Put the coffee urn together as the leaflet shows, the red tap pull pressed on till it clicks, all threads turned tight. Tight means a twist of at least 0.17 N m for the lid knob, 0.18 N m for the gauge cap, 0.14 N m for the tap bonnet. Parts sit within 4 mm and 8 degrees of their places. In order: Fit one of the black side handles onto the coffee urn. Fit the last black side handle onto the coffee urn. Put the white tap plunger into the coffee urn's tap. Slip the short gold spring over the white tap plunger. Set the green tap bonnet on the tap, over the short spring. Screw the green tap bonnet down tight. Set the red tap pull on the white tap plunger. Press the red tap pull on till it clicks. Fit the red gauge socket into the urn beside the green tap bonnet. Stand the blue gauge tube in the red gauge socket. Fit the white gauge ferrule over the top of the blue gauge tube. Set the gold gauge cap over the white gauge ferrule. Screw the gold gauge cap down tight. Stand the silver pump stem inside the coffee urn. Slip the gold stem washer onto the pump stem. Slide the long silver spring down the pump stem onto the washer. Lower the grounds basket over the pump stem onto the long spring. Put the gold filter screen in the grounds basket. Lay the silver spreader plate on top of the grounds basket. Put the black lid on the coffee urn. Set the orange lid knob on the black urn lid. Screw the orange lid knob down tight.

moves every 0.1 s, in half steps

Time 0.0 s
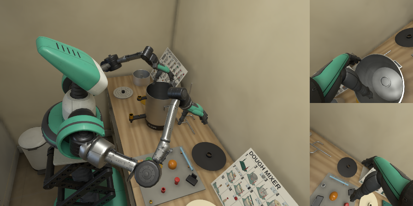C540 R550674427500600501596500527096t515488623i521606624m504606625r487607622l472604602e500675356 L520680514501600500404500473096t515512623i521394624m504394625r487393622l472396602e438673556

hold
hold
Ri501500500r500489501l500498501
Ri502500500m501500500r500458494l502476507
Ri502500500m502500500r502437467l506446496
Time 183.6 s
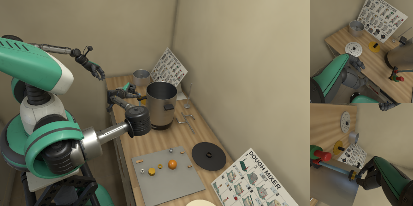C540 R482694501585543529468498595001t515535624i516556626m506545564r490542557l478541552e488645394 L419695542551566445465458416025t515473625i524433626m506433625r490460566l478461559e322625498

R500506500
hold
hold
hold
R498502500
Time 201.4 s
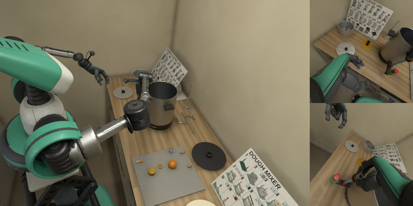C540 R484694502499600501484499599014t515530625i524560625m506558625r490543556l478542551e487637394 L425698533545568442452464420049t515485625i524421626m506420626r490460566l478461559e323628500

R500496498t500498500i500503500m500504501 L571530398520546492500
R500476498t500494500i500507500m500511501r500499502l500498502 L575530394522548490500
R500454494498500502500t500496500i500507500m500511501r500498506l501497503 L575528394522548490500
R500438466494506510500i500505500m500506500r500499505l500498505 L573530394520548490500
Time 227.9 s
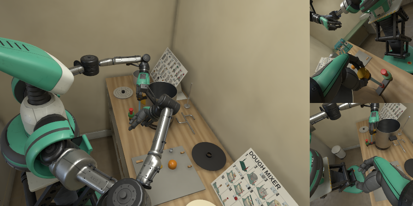C540 R481656400433571479511537592029t515525624i524569625m506569625r490540566l479539560e487632309 L486696501499598482507518598030t515477624i523431625m505432625r490457556l478458551e416648502

L498494500502496502500t501485497i500505499m500506498
L498494500502488502500t500495499i500502499m500502499
L498496500502464500500t500501500i500499500m500499500e442496542
L496496500502436500500t500501500m500499500
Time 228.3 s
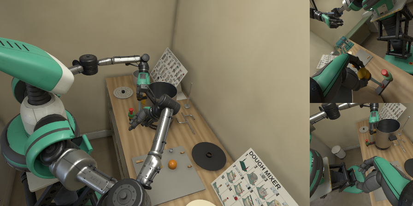C540 R481656400433571479511537592029t515525624i524569625m506569625r490540566l479539560e487632309 L486696500500598483497517598033t515479624i524431625m505432625r490457556l478458551e412648505

L494496502500410500500t501501500i500498500m500498500
L494496502500392500500t501501500i500497500m500497500e354490559
L494498500500386500500t501503500i500496500m500496500
L496500498502388498500t500502500m500497500
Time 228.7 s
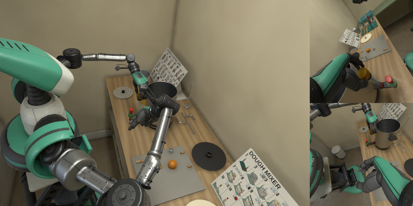C540 R481656400433571479511537592029t515525624i524569625m506569625r490540566l479539560e487633309 L485695501510599487436516575038t515481624i524427625m506428625r490457556l478458551e385646517

L498498496502400498500m500498500r500501502l500501501e408464511
L498498496500416496500m500498500r500502504l501502503
L498498498500428498500r500503505l501502506e464458500
L498500498500434498500m501499500r500501506l500500504
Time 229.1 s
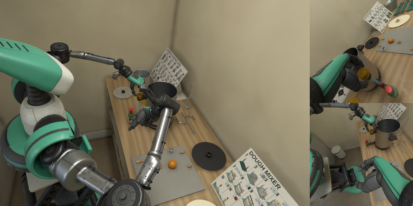C540 R481656400433571479511537592029t515525624i524569625m506569625r490540566l479539560e487632309 L485695501516599496405516526042t515482624i523426625m506425625r490459560l479460554e372640518

Re500498500 L500498498500436498500l500500502e492486500
L500502498500432500500r500499503l500500502
L502500498500424500500r500500502
L504498500502416498500
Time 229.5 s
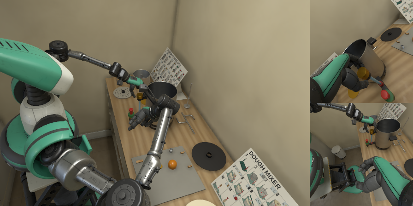C540 R481656400433571479511537592029t515525624i524569625m506569625r490540566l479539560e487632309 L485695500516599503403516480041t515482624i523426625m507426625r490459564l478460558e372638518

L504500500502404498500l500500501
L504502498502390500500r500501501
L504502496502390500500e620496475
L504500496502402500500l501501501
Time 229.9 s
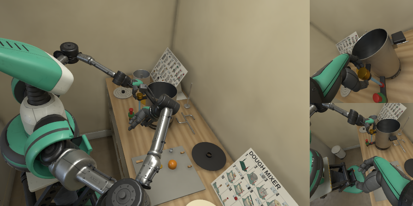C540 R481656400433571479511537592029t515525624i524569625m506569625r490540566l479539560e487632309 L485696500511599513439517423042t515482624i523426625m507425625r490460566l478460558e389638515

L500500498502432502500
L498502498502466502500t500499500
hold
L498502500500498502500
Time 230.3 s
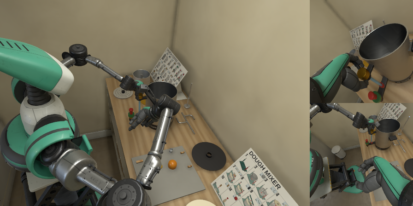C540 R481656400433571479511537592029t515525624i524569625m506569625r490540566l479539560e487632309 L485696500507598517465518408041t515482624i523426625m507425625r490460566l479461559e400639512

L498500500
hold
Lt500497500i500502500m500502500
L500500500500504500500t500495500i500504500m500504500
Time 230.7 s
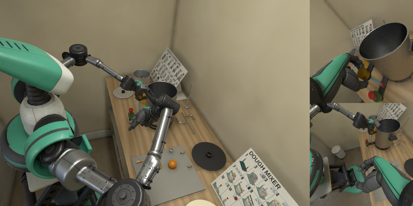C540 R481656400433571479511537592029t515525624i524569625m506569625r490540566l479539560e487632309 L485696500506598517465518408040t515481624i523426625m507425625r490460566l479461559e400639512

L500498502500508500500t500495500i500504500m500504500
Lt500495500i500504500m500504500
L500498500500504500500t500501500i500504500m500504500
L500500500500504500500i500499500m500505500
